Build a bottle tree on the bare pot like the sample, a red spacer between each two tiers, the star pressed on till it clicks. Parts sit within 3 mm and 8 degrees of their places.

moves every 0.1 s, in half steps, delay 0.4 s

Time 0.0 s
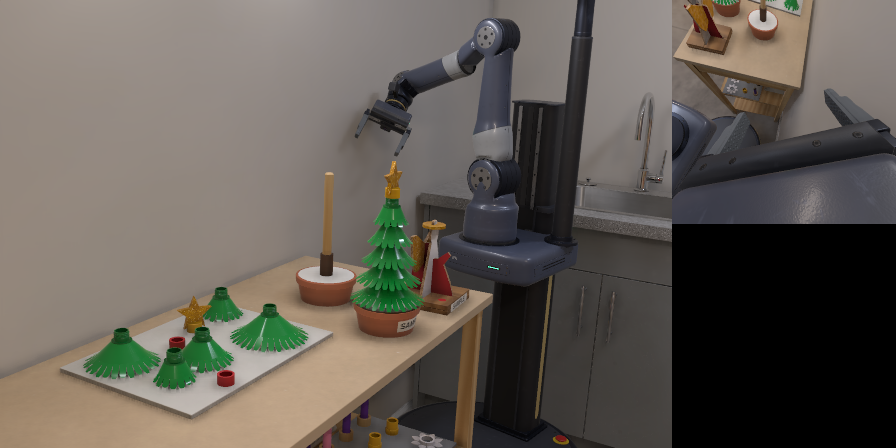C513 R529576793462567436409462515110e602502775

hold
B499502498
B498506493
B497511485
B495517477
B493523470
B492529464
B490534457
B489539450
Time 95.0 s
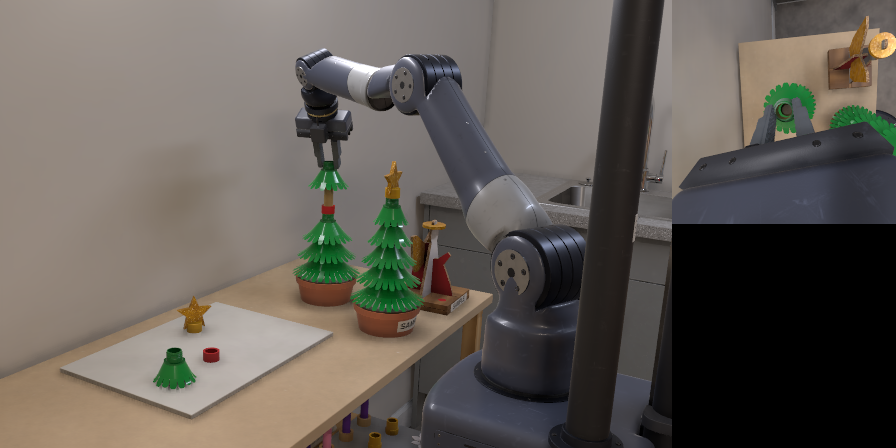C513 R499572674514589543595500469026e536521578

R502554498
R502550498
R502538498
R502524498
R502514498
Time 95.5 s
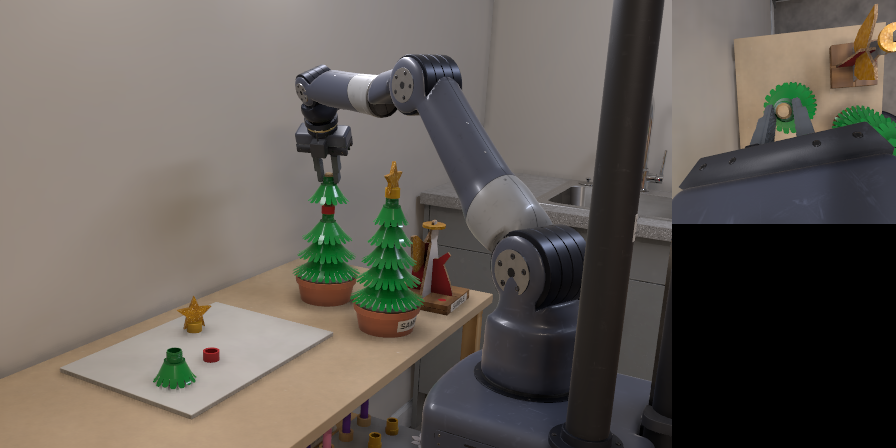C513 R499582674514589543595500469026e536522578

R502506498
hold
hold
R502500498500500500518
hold
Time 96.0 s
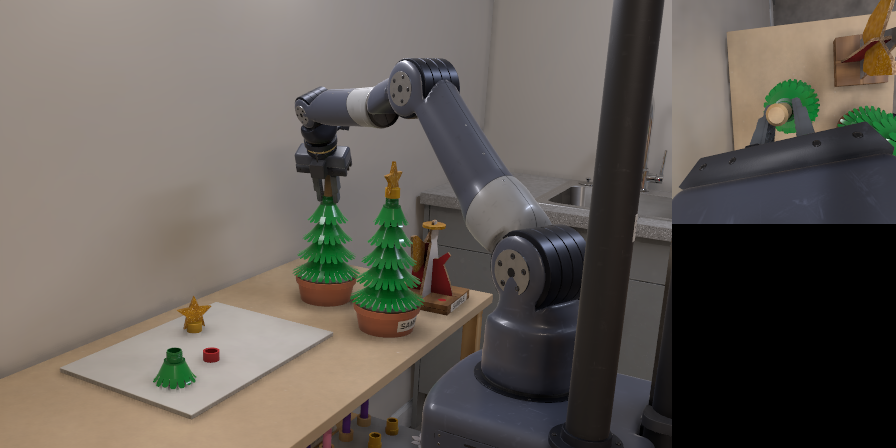C513 R499591674514589543595500469026e535523579

hold
hold
hold
hold
hold
hold
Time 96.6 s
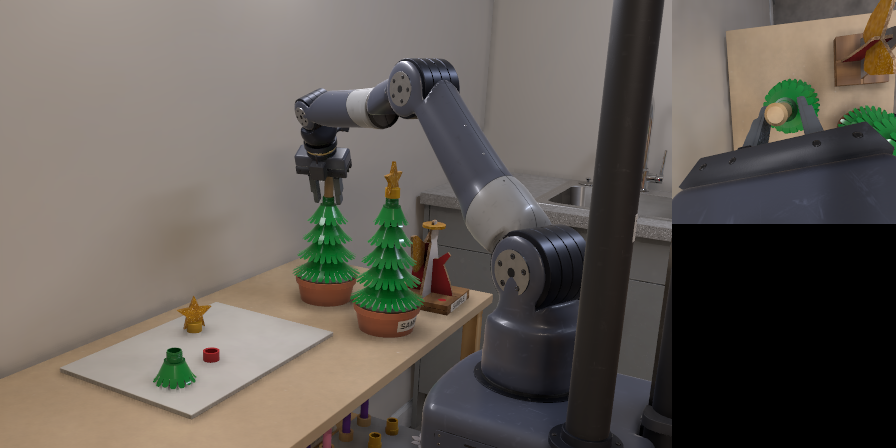C513 R499591674514589543595500469044e535523579

R495494479
R490492455
R482488430
R475490417500500500504
R470496410500496500500
R470506410498490500500
R468514413498480500500
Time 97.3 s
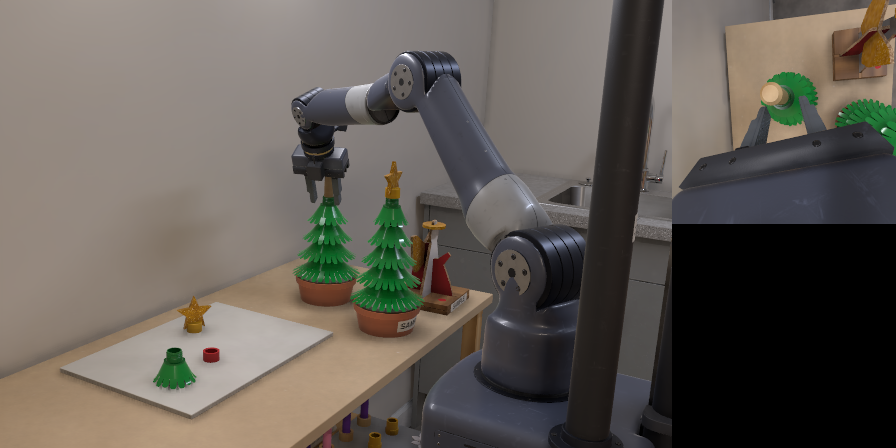C513 R497590666514589543595500469044e535517573

R465520416500472500500
R462526414500468500500
R459530411498468500500
R459530409498470500500
R459532407498468500500
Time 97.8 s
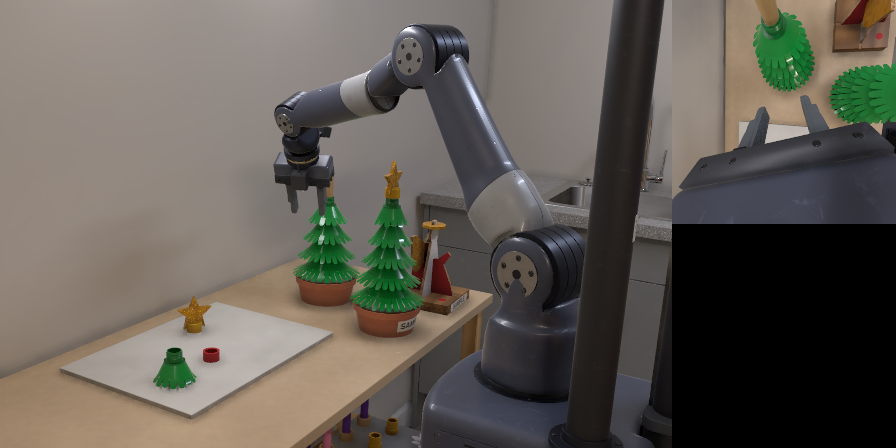C513 R487592643508589545599500483048e536508560

R459530407498468500500
R459530409498470500500
R459532407500468502500
R461532408500468502500
R460532404498468500500
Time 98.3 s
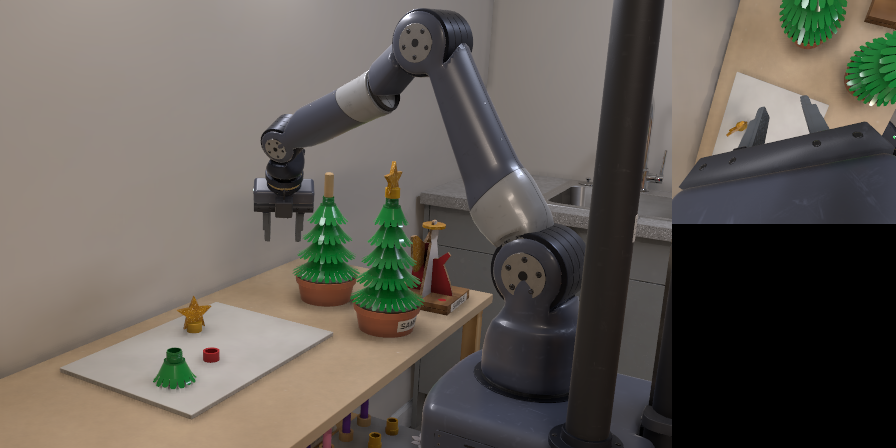C513 R475601618495589544599500513048e534504549

R459530409498468500500
R460532413498468500500
R464532422498468500500
R468538438500472500500
R471548451500478500500
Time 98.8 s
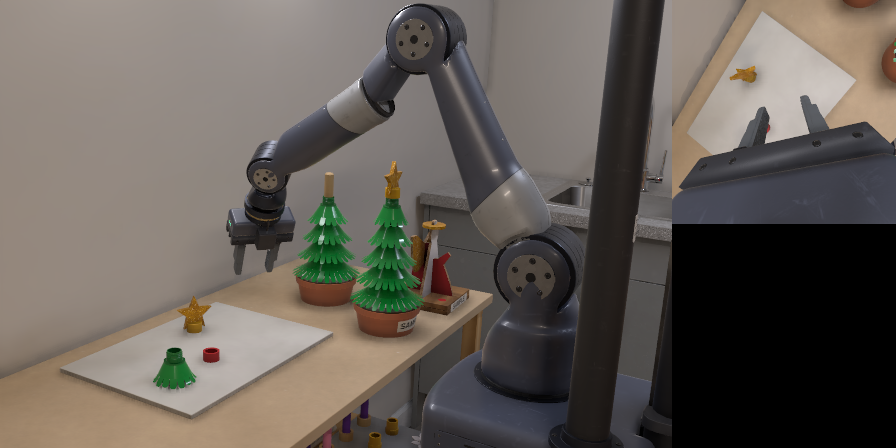C513 R462610593481589541591500542048e530503541

R473564469498488500500
R477570487
R483560498
R491540504
R497522505
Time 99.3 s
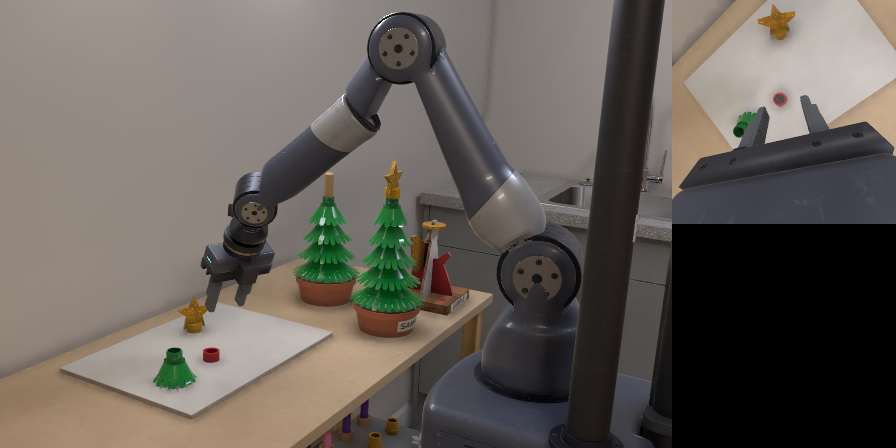C513 R452623578473590535579500561048e522508538

R501512504
R503504503
R502500502
hold
hold
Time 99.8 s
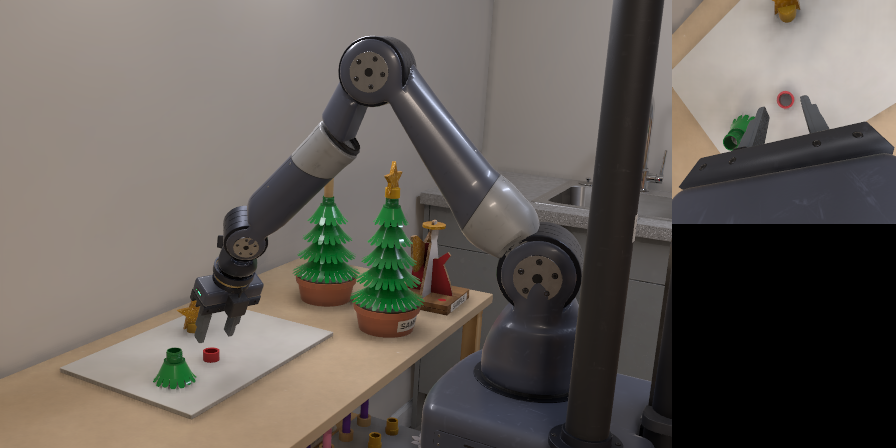C513 R449633578473590535579500561048e514515540

R499512504
R494528510
R492536512
R494534510
R497528507
R497518505
R498506502
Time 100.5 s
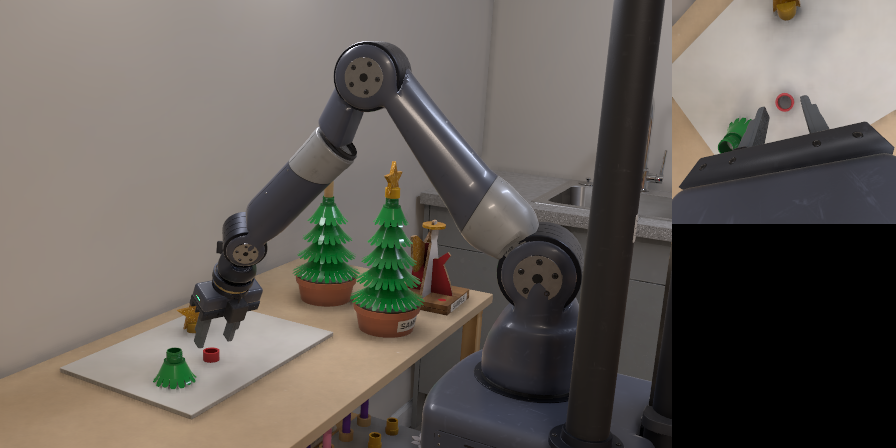C513 R448638580473590535579500561048e511518542

hold
hold
R504500499500500500460
R502500500500500500460
R502498500500500500460
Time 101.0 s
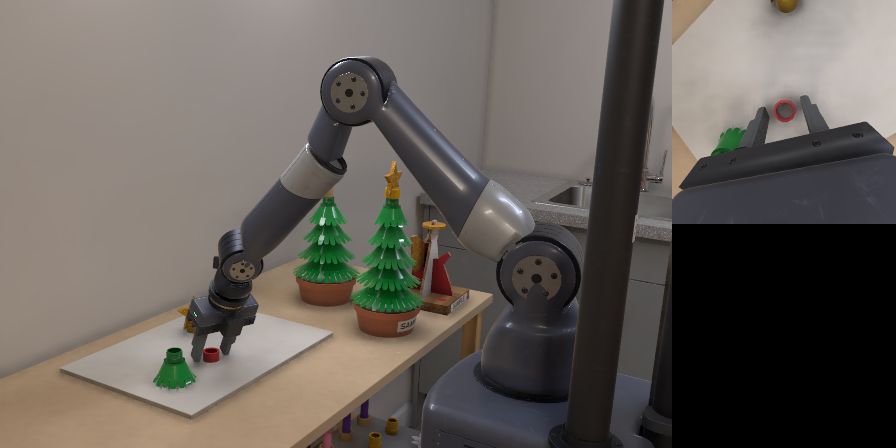C513 R447643581473590535579500561048e508522543

R502498500500500500463
hold
hold
R502498502
hold
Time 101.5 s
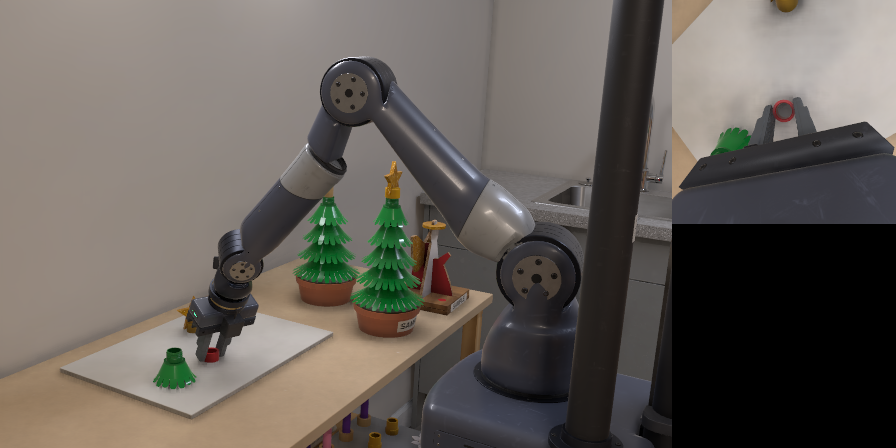C513 R447643581473590535579500561028e508522543

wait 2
R502476500
R502452500
R503426503
R506410509
R513400522
R520404534500502500500
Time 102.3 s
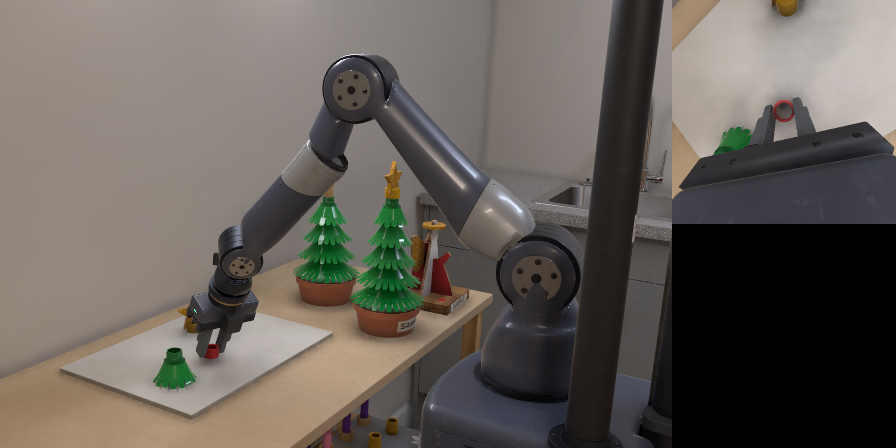C513 R447638581473590535579500561028e511519542

R525422546500514500500
R531438555500526500500
R538444567500532500500
R542446579502532500500
R545446584502530500500
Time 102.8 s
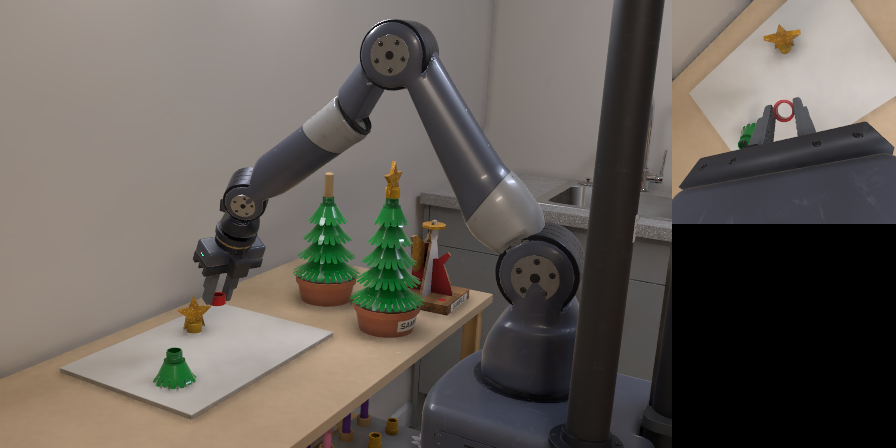C513 R451614588474590536582500557028e524507541

R548448586500530500500
R548448586500530500500
R548446586502530500500
R547448584502528500500
R545448584500528500500
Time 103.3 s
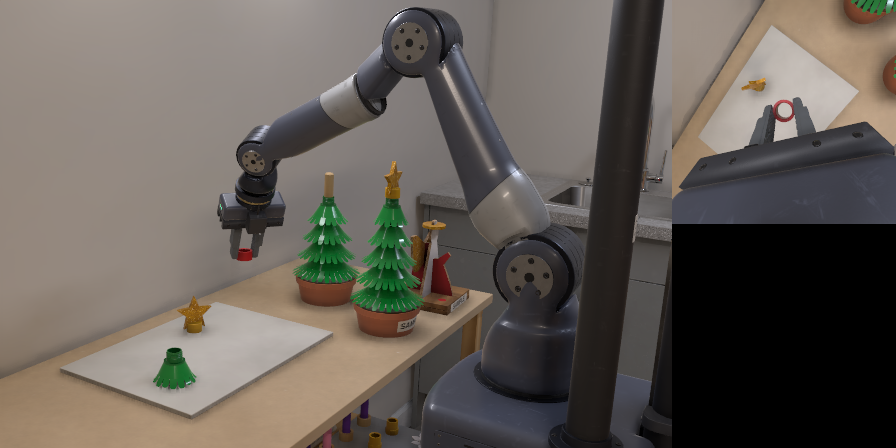C513 R463600609486590542595500532028e532504546

R546448586500530500500
R548448586502530500500
R547448584502528500500
R547448584500528500500
R545450580500530500500
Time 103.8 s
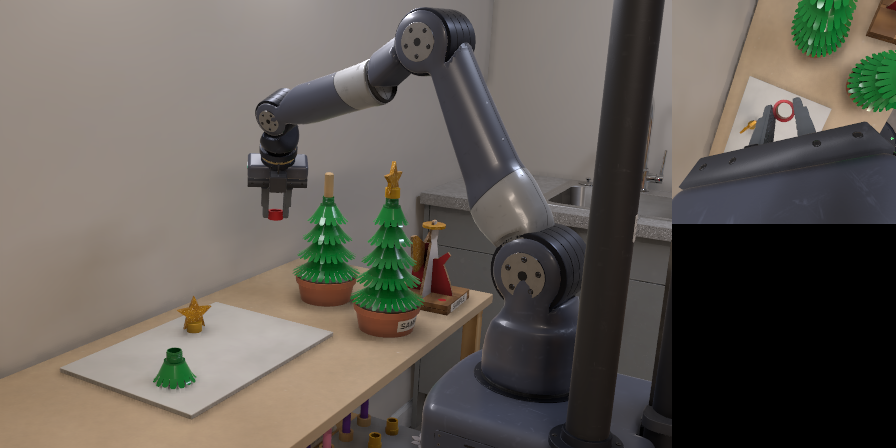C513 R476586631498590544600501504028e536504553

R544454578502530500500
R544460578502524500500
R541470575500516500500
R540480577500510500500
R537490574
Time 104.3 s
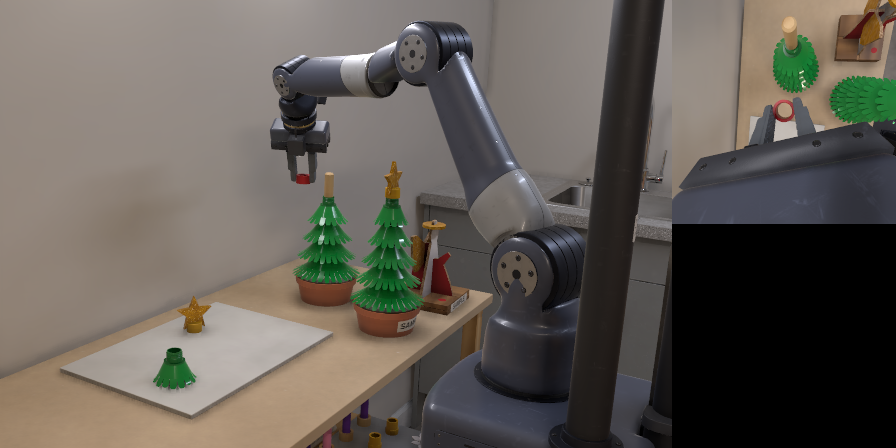C513 R489572654510590543597501477028e536510564

R529504555502500500500
R517516529
R507516511
R502510502
R502504498
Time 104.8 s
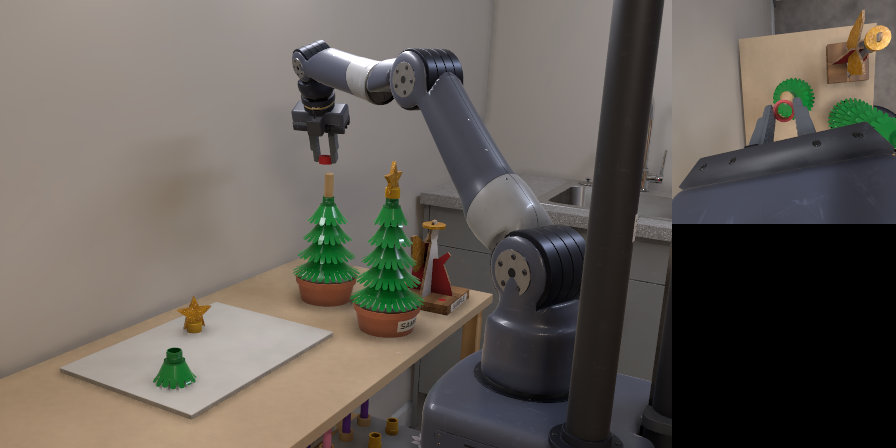C513 R499568673513590542595500469028e536520577

hold
R502498498
hold
hold
hold
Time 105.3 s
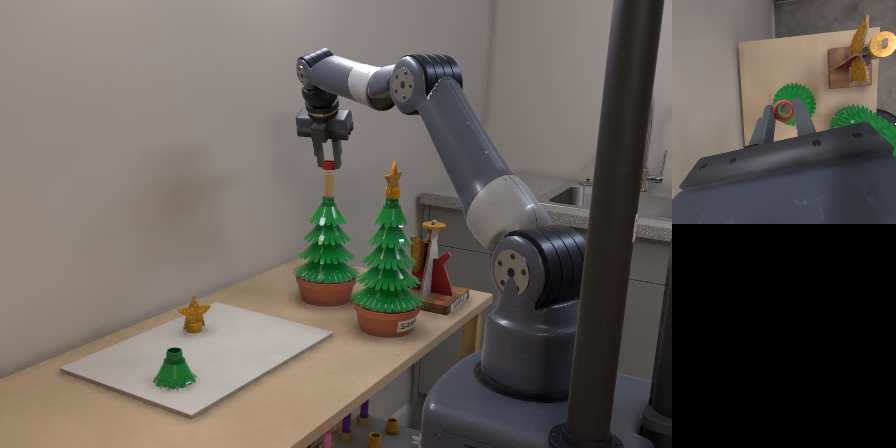C513 R499571674513590542595500469028e536521578

R502502498
R502508498
R502514498
R502520498
R502532498
R502542498
R502544498
R502540498
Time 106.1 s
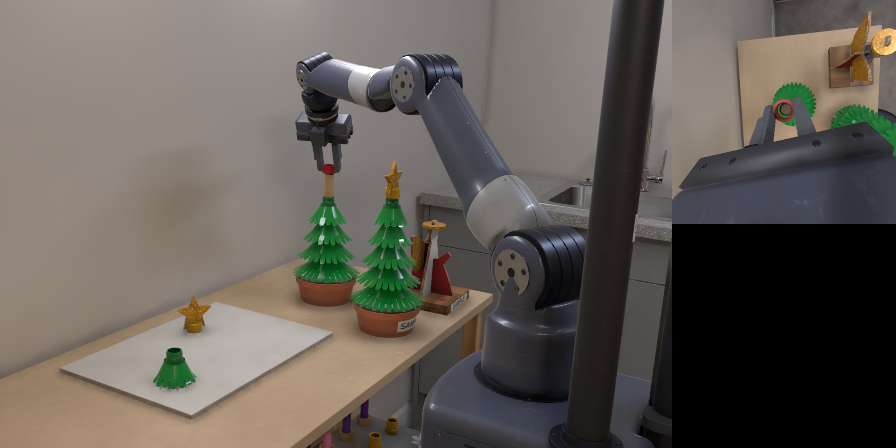C513 R499574674514590542595500469028e536521578

R502530498
R502518498
R502506498
hold
hold
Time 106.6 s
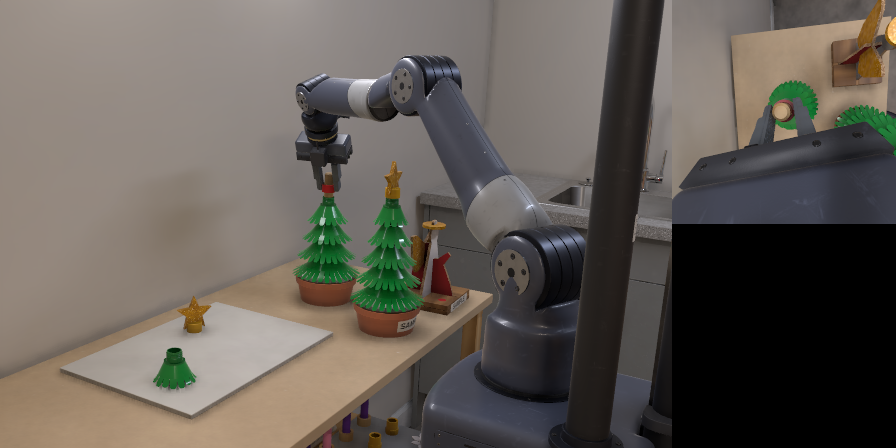C513 R499585674514590542595500469028e536522578

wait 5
R499498496500500500516
hold
hold
R504498499
hold
hold
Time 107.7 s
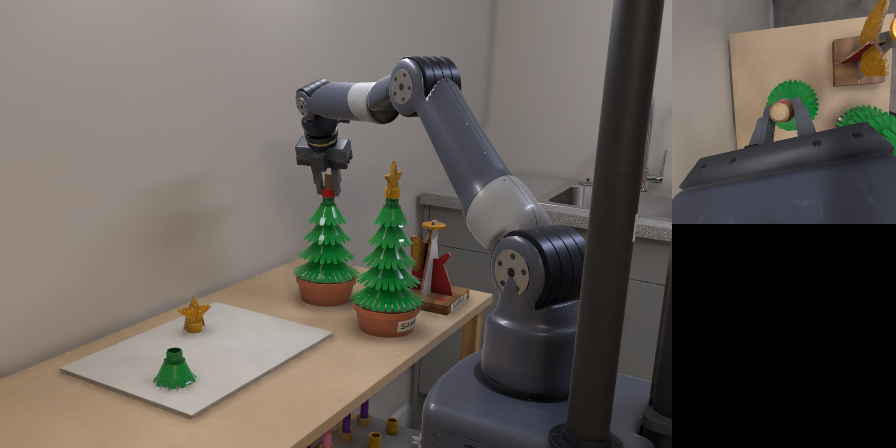C513 R499586674514590542595500469034e536522578

hold
hold
R495494477
R487490452
R479486425
R474490410500498500504
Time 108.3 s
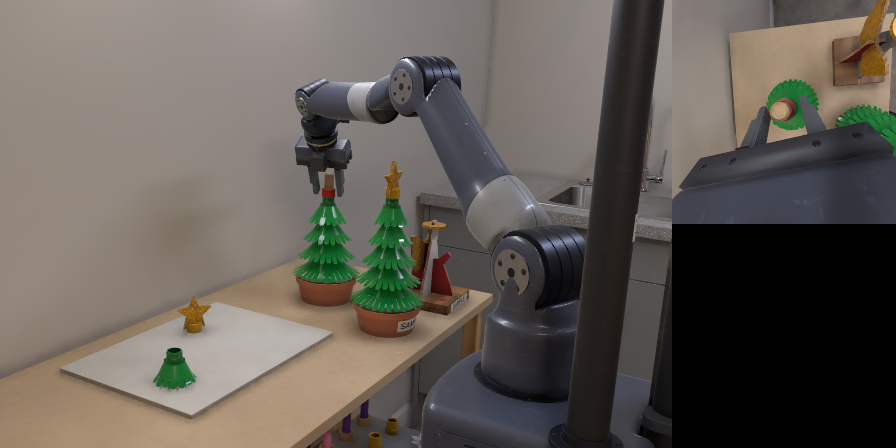C513 R499586674514590542595500469044e536522579

R469496407500494500500
R468502411500488500500
R463510410498478500500
R459516407498470500500
R456520405500468500500
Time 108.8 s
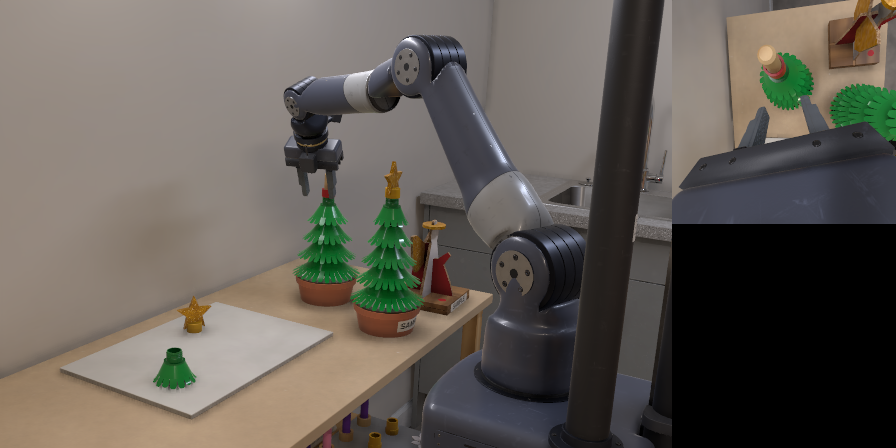C513 R492585655513589543596500471048e536511566

R456520403500468500500
R455520401498468500500
R455522401498468500500
R455524399500468500500
R453522398500468500500
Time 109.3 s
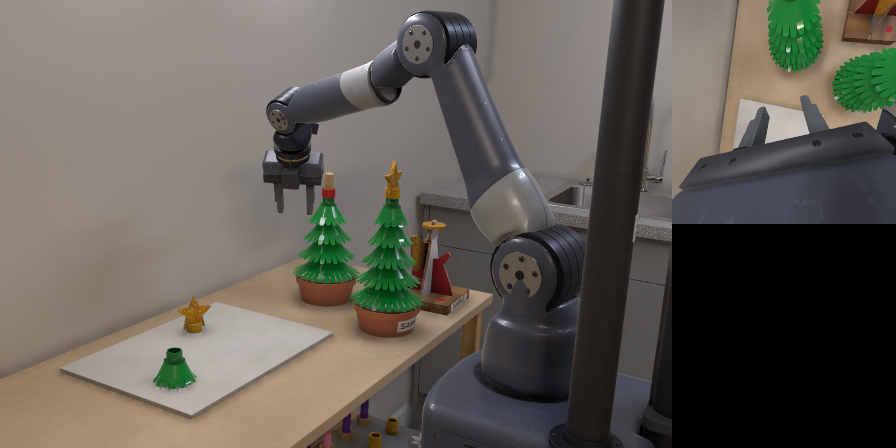C513 R480589630501589545600500497048e537503552

R453522398498468500500
R455522401498468500500
R455522399498468500500
R455522399498468500500
R453524400500468500500
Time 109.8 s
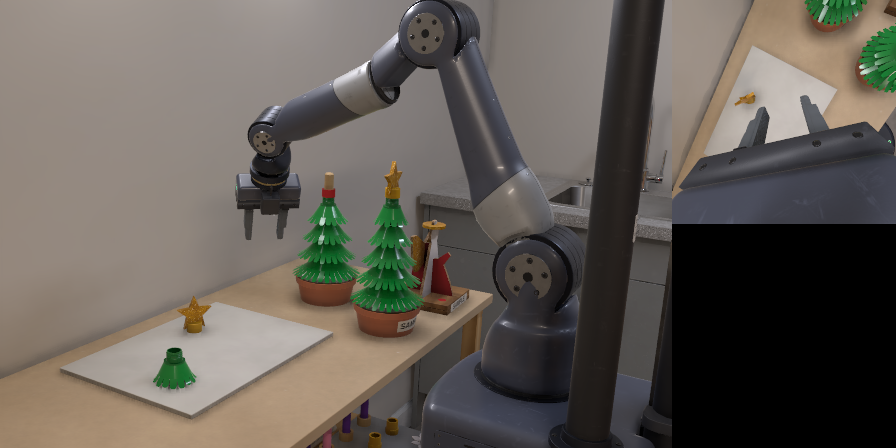C513 R466596603488589543596500527048e536500541

R453524402500468502500
R456522403498468502500
R459522407498466500500
R462528422498468500500
R467538444498474500500
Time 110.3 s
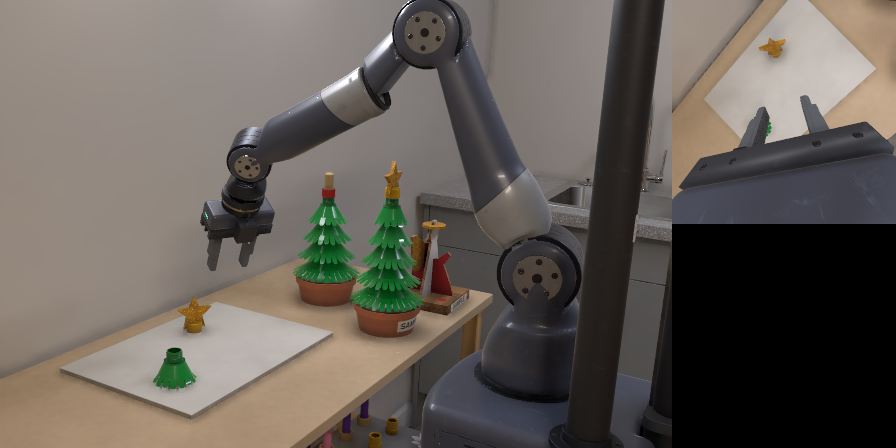C513 R452602576476589538584499555048e531501533

R467556462500484500500
R468570474
R477564491
R488544503
R495528505
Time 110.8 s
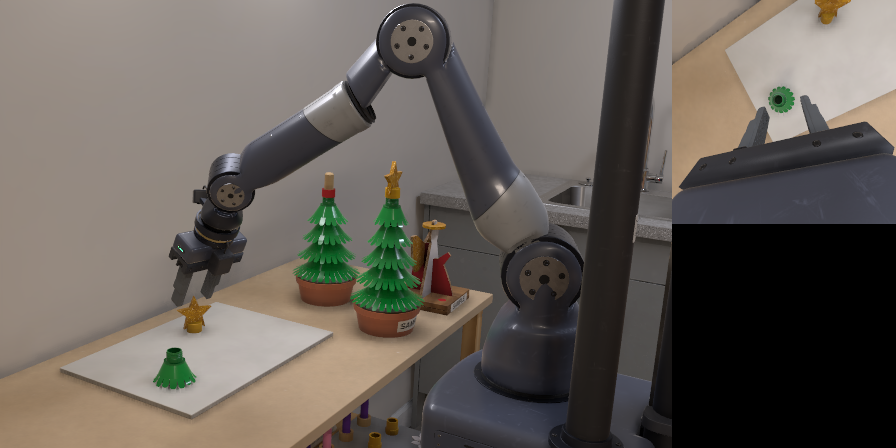C513 R441612557468590530568499574048e523505528

R499514504
R500504502
R502500502
hold
hold
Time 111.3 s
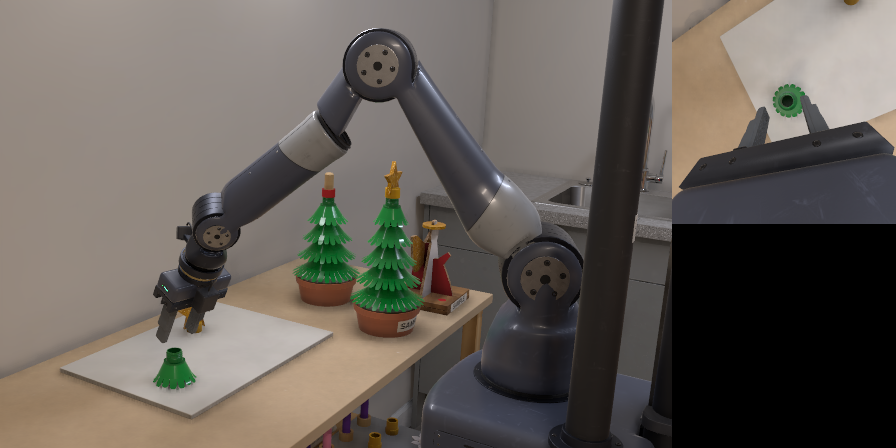C513 R437624557467590530567499574048e514512529

hold
hold
R502498502
R503498503
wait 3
R499514504
R498528509
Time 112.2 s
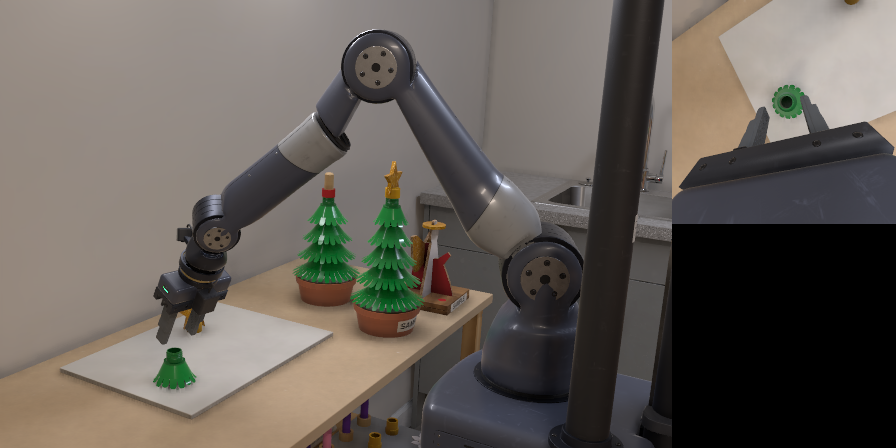C513 R437625557467590530567500574048e514512529

R494536510
R494534510
R495526507
R499516504
R500508502
hold
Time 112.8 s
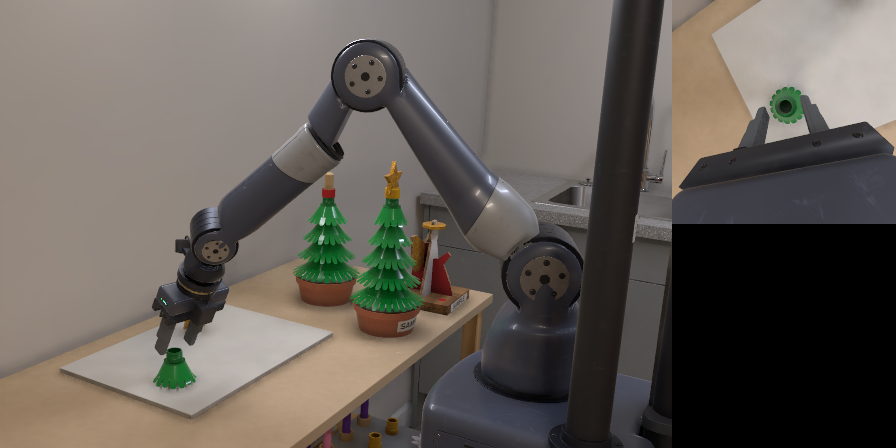C513 R435632559468590530567499574048e510517531

hold
R502498500498500500460
R502498500498500500460
R502498502500500500460
R502498502500500500467
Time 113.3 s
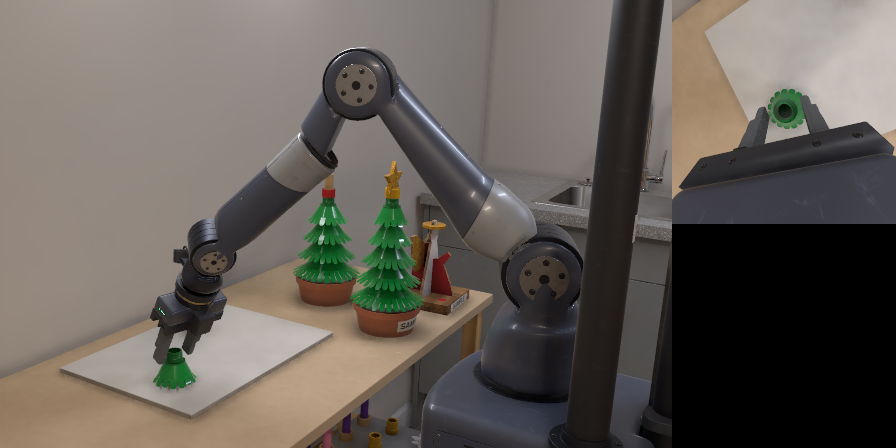C513 R435634559467590530567499574048e508518531

hold
hold
hold
hold
R502474500
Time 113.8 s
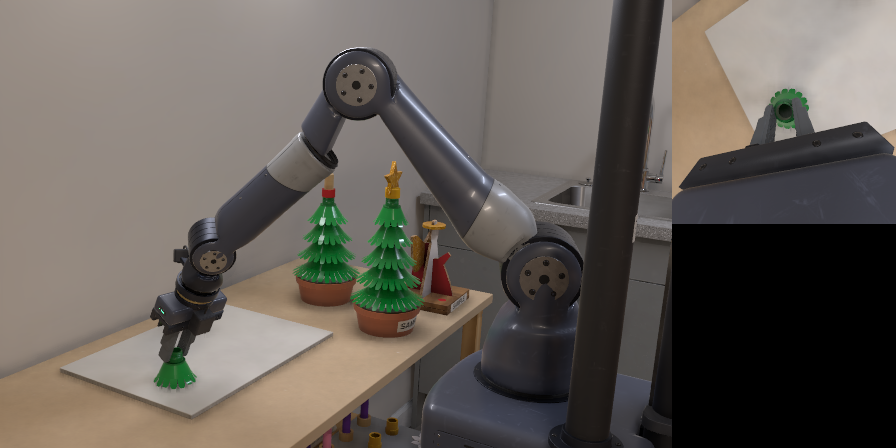C513 R435634559467590530567500574025e508518531

R502448502
R505422505
R507406511
R516400525
R524406544500502500500
R531426555500516500500
R534444560500530500500
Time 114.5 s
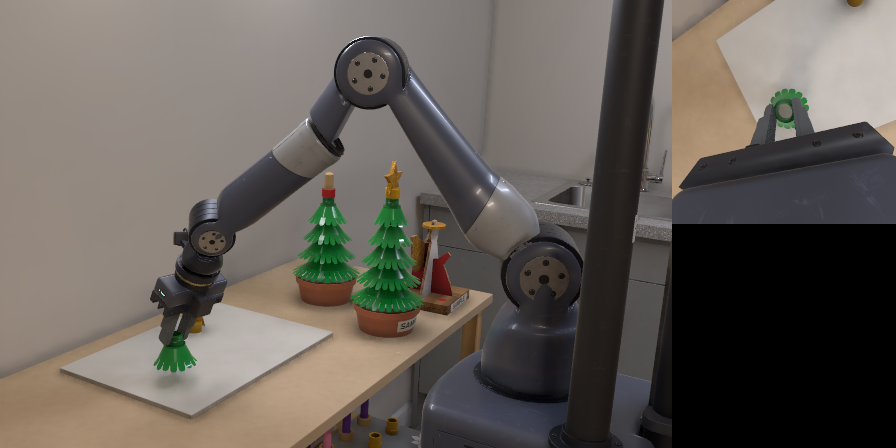C513 R435622560467590530567500574025e517510530

R539454573502534500500
R546452588502534500500
R552452593500532500500
R552452593500532500500
R551454591502532500500
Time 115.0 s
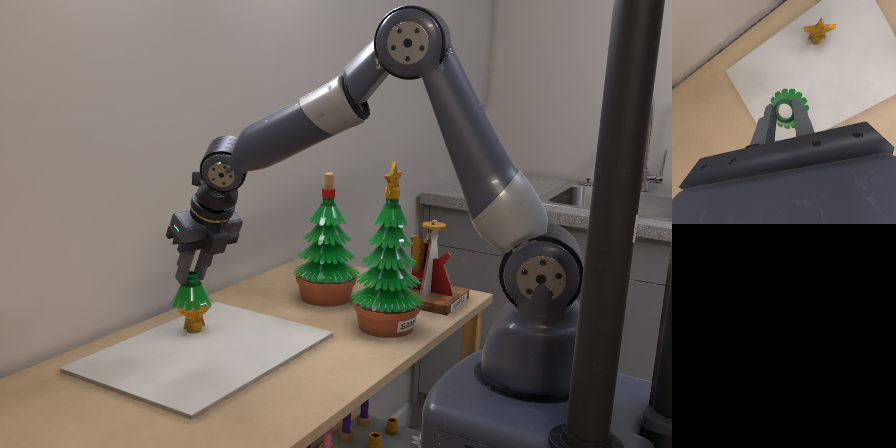C513 R443601573472590534577500563025e528503533

R552452593502530500500
R552452593500530500500
R551454591500530500500
R552454593502532500500
R549454591502532500500
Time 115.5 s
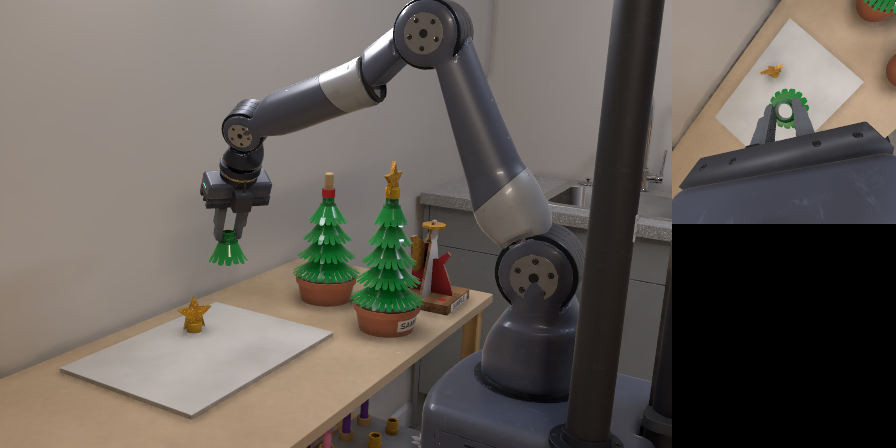C513 R457589597483590541593500537025e535500540

R549454591500530500500
R551452591500530500500
R553452591502530500500
R551454591502530498500
R548456588500532498500
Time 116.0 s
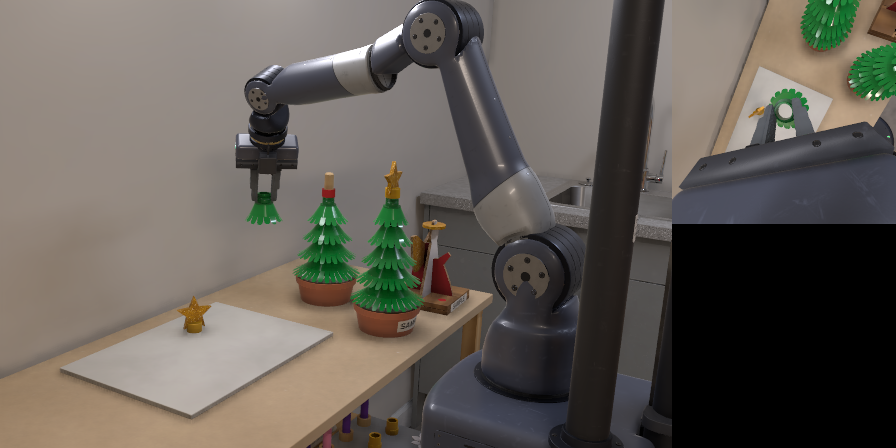C513 R471576622496590544600500509025e538501548

R548458586500532500500
R547464584502524500500
R545474584502516500500
R544484588502510500500
R545496590
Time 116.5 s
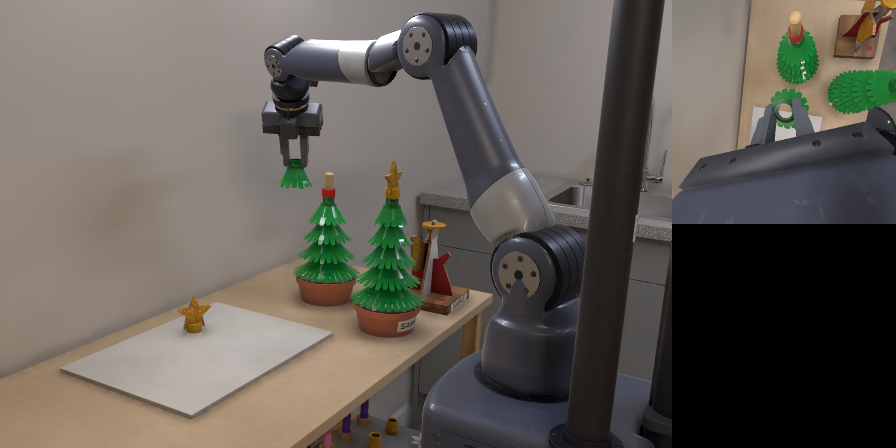C513 R485563646509590543598500480025e536508561

R537520572
R525540550
R513546524
R506540507
R502528498
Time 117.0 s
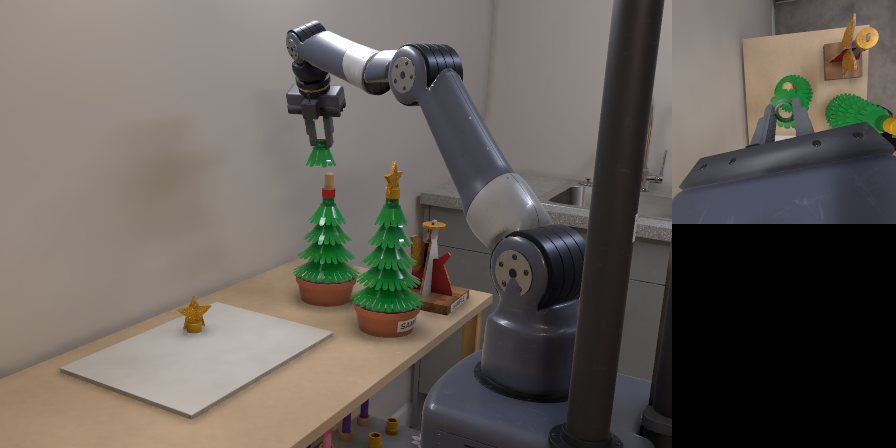C513 R497559670514590542595500469025e535520577

R501516496
hold
R502500498
hold
hold
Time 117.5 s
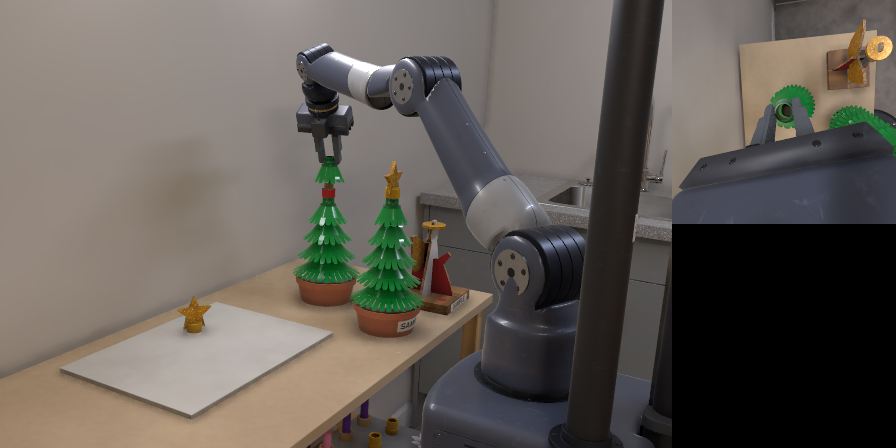C513 R500570675514589542595500469025e536521578

hold
hold
R502498498
R501498496
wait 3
R502502498
R503508497
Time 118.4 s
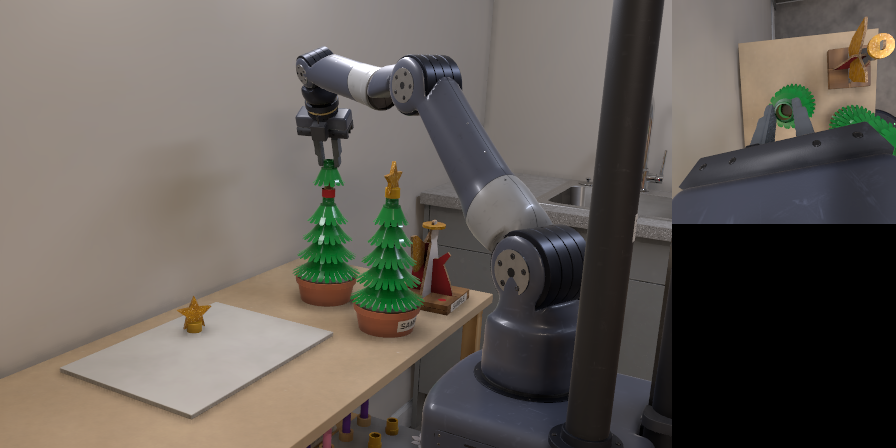C513 R499571674514589542595500469025e536521578

R503514497
R502516498
R502522498
R502526498
R502530498
R502526498
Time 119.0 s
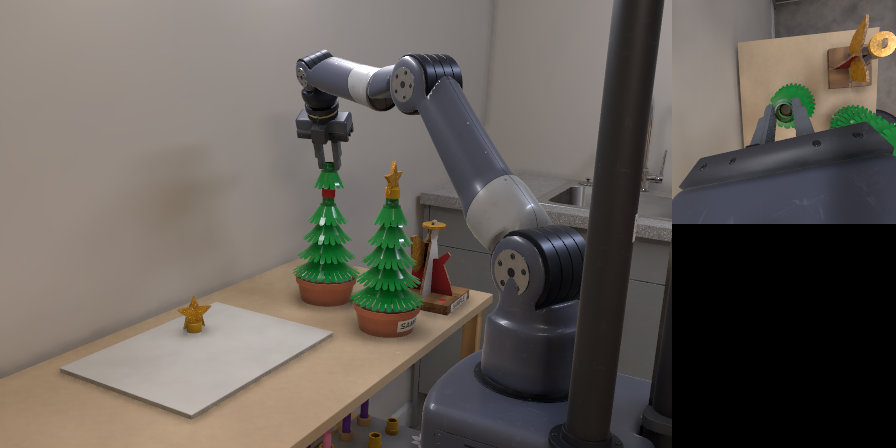C513 R500573674514589542595500469025e536521578

R502518498
R502512498
hold
hold
hold
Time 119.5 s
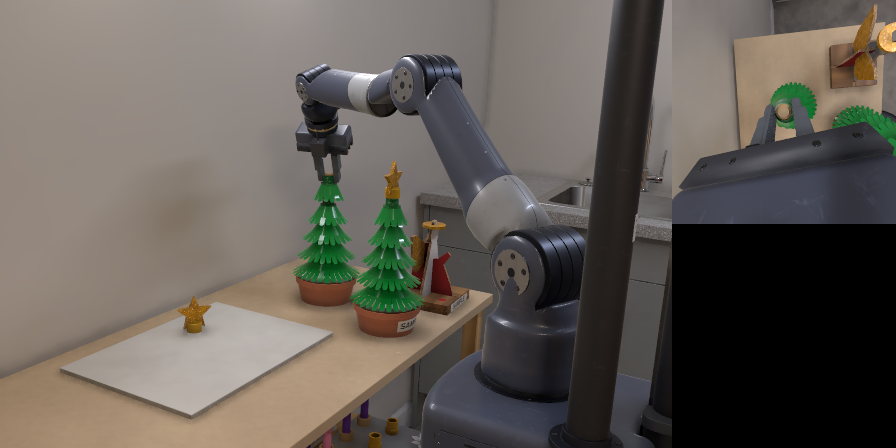C513 R500580674514589543595500469025e536521578

R502498498500500500519
hold
hold
R502498498
hold
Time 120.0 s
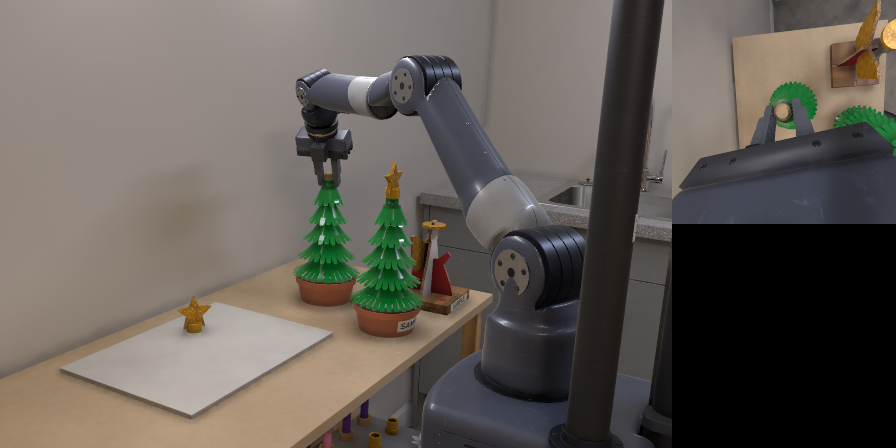C513 R500581674514589542595500469025e536521578

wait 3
R497486478
R490474457
R481460435
R474460422498500502504
R466472422496502509500
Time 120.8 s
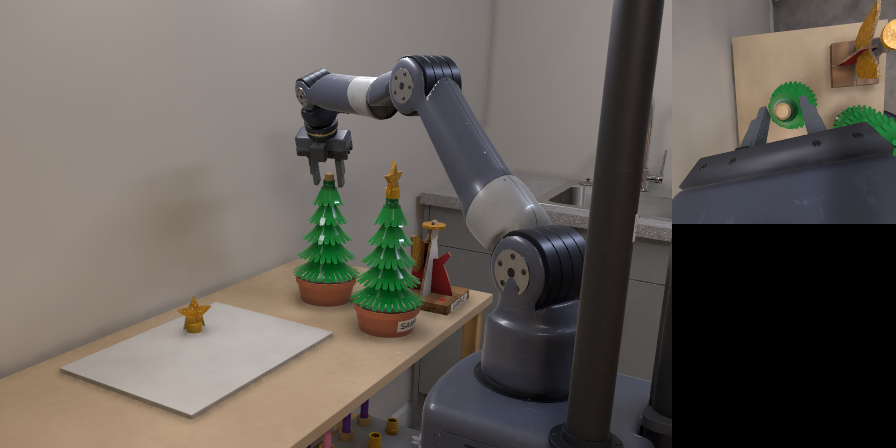C513 R499581674514589542595500469044e536520577

R460490431493506516500
R458510448491510525500
R458520460489514531500
R457530463487514536500
R455534463489512535500
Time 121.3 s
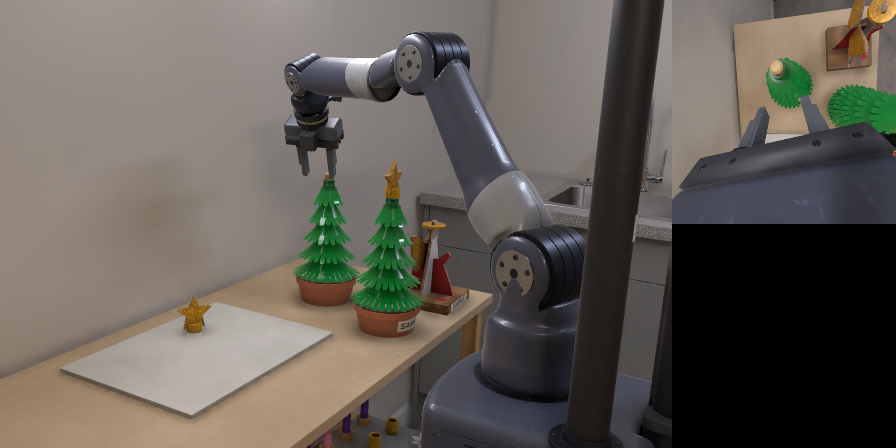C513 R492573656510591541595504468048e537510565

R453536463489512535500
R453536463487514534500
R453536463487514534500
R453536463487514534500
R453536463481514523500
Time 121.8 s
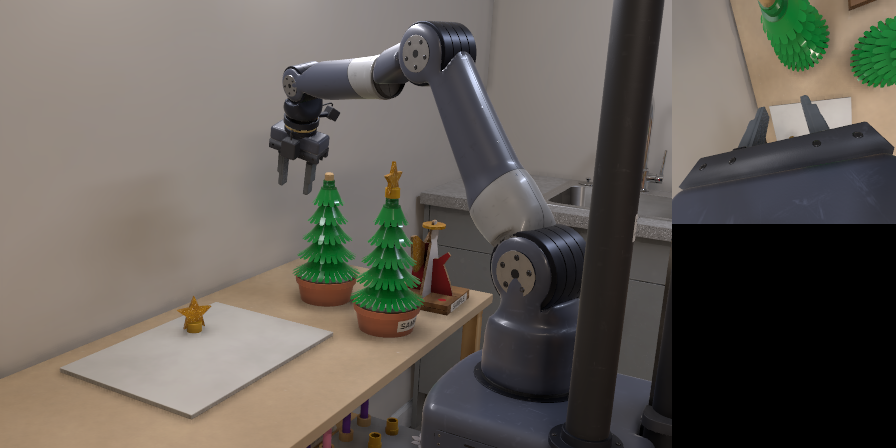C513 R479581645487593533585527456048e539508562

R455538463472514510500
R453538463466512505500
R452538461464512504500
R455536463464512502500
R457536463464514502500
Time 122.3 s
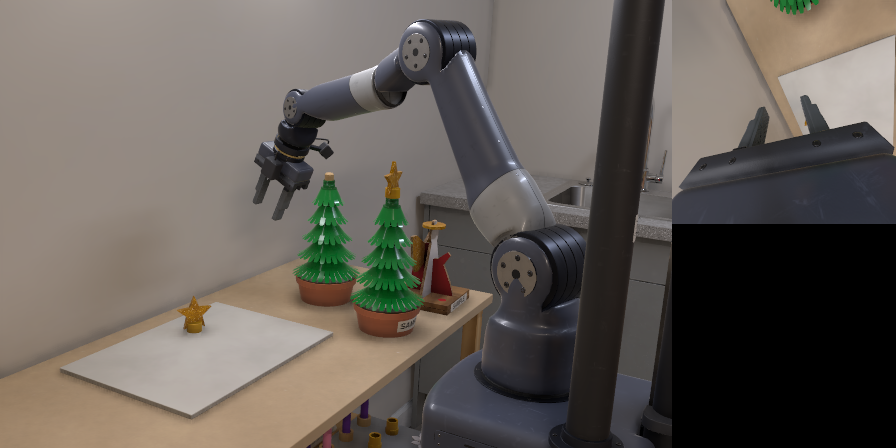C513 R465591636467591523569540440048e535510563

R460536466464514502500
R462536469466512502500
R465540471467510501500
R467544473472510502500
R467560473484506502500
